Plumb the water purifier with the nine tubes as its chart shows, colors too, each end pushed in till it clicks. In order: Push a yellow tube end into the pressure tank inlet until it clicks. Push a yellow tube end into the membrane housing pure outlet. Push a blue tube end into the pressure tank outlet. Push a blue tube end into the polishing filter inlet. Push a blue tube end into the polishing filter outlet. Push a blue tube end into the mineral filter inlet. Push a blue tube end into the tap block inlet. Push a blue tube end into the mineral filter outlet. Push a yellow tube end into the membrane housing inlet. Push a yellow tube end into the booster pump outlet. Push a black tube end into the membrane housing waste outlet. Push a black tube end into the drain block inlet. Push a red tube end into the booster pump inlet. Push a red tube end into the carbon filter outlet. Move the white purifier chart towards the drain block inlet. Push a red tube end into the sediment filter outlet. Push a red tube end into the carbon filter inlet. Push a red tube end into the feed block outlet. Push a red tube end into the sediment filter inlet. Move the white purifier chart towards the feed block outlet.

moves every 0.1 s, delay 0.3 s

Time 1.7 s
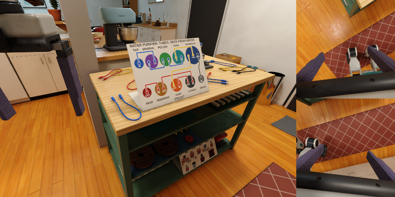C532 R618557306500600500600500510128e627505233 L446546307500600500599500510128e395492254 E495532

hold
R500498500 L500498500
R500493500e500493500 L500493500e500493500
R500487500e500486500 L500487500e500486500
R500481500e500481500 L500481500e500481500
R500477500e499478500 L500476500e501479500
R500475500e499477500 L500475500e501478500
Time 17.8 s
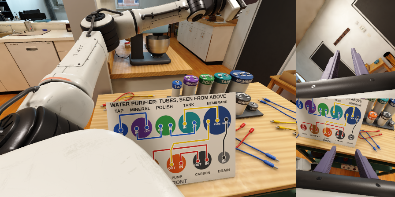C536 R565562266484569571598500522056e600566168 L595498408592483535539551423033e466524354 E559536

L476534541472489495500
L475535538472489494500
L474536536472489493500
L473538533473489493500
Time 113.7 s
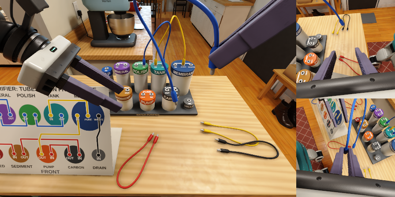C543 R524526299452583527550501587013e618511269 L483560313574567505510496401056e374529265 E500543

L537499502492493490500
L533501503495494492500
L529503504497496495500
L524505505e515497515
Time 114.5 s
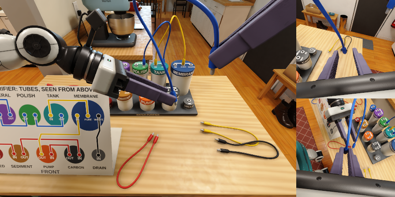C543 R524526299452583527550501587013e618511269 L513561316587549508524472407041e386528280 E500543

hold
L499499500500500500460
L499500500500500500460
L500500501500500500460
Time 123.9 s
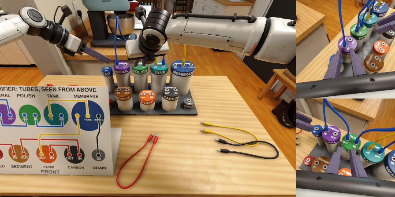C543 R489574381474572565593501536025e573524301 L449574391560567544567488427025e394533288 E500543

R523483441500470500500e551508467 L462463465476493474500e485510487
R524483441500470501500e543509467 L461463466476493474500e488515488
R524484440499470501500e537513468 L461465467476493475500e488514486
R524484440499471500500e530512470 L461464467476493475500e485513484
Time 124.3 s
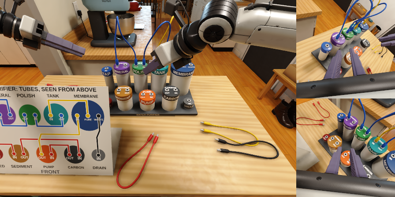C543 R500567356449571549570500572025e602524290 L433559376578553532561442447025e385533280 E500543

R525484442500471500500 L460463467476493474500e484512481
R521486451500475501500 L459463468477493474500
R514490466499483501500e507505491 L459463469477493474500e485516477
R507494481499490500500e504500494 L459464469477493474500e487521476
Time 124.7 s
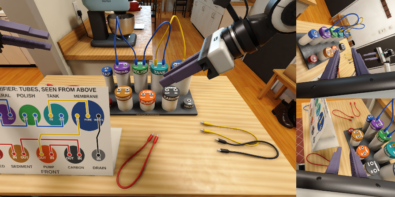C543 R512559326432570520528500596025e621530273 L414540359592527527532406484035e377540271 E500543

R503498493 L457464469476492474500e485519472
L457463469477492474500e485515469
L457463470478493475500e487510469
R500500500 L457464471478493475500e488508467
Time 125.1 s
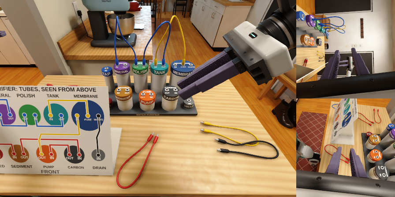C543 R518555314428570505507500600025e624531269 L398526346594503533497401516035e372545263 E500543

L458465472478493475500e490507465
L460470474479493477500e492504466
L465479478481493480500e494505471
L470487483482493483500e498510479
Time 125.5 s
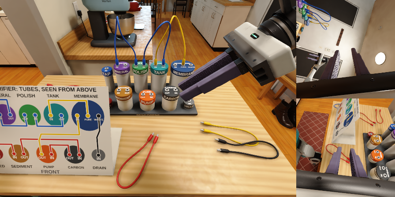C543 R518555313429570504506500600025e624531269 L379510333586481547458421545035e366550247 E500543

L473502489482492487500e501516486
L476520493481490490500
L481540500480489495500
L485555506480489499500
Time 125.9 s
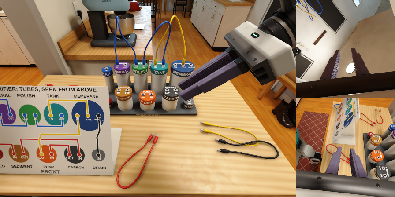C543 R518555313428570504506500600025e624531269 L364500323572473564432454557035e363553235 E500543

L489563509480489502500
L490567510480489503500
L490567510480489504500
L490568509479489504500e505510482
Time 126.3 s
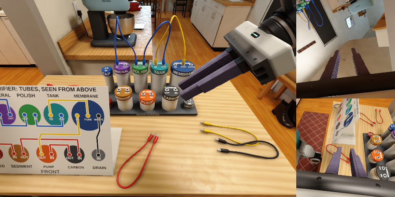C543 R518555314428570504506500600025e624531269 L355516323558489581419478555035e365563228 E500543

L491568509479489504500e503505482
L490568508480489504500e502503485
L490568507480488503500
L490568507479488503500
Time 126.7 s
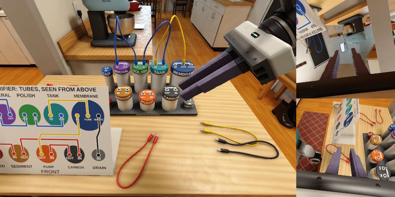C543 R518555314429570504506500600025e624531269 L350546327543518589411490545035e368571221 E500543

L490567507479489504500
L490565506480489504500
L492555503485491503500e496490500
L495543501490494502500
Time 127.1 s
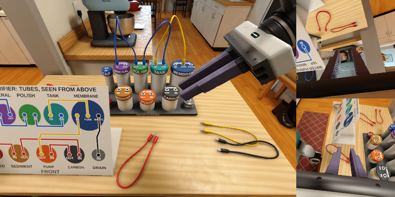C543 R518555314429570504506500600025e624531269 L345580331524550583404498529035e369571216 E500543

L497535501
L499530501499499500500
L500527500
L500524499
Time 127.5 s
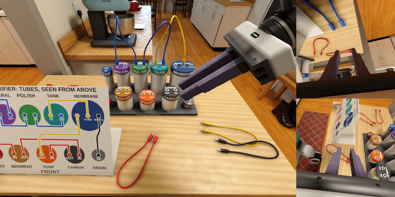C543 R518555314429570504506500600025e624531269 L342602332513566574402500518035e368568216 E500543

L501514500
hold
hold
hold
